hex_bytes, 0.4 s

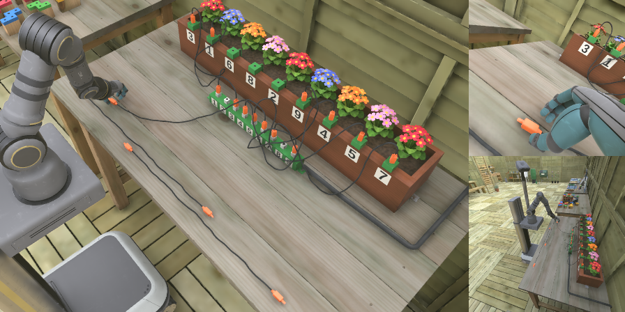R -400 1003 1009, -23 95 21, 69 1 73, 29, tips 13 18 105, 18 61 105, 3 60 106. Base. Camera 1035, 0 79 61, 100 0 0

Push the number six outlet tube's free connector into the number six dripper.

7F68048CC816802794CFE8028518018007A0801800799801800800800
